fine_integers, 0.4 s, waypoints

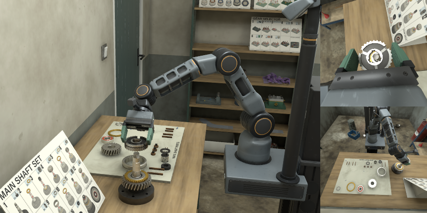R 518 317 233, 3 78 -62, 100 -4 0, 83. Base. Camera 269 1510 793, 13 -93 -34, -99 -15 2
51792,31733,23340,-17217,-16547,-8251,8336,0,0,0

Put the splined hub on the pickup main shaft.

51652,32076,17255,-17086,-16582,-8284,7337,12,0,-4
